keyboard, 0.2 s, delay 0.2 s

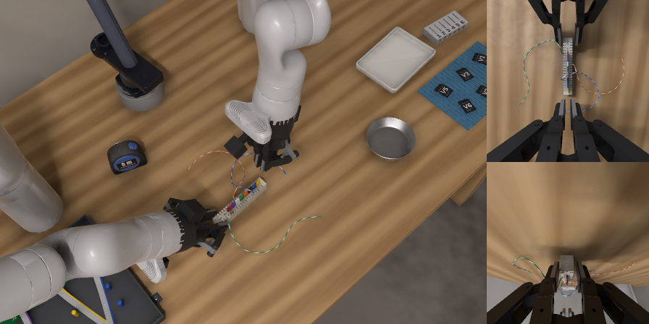R -115 913 367, 46 77 44, -69 0 72, 27. L -15 842 459, -15 98 -14, -68 0 73, 8. Camera 948, -6 88 47, 100 6 0

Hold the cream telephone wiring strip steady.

R> d4 w4
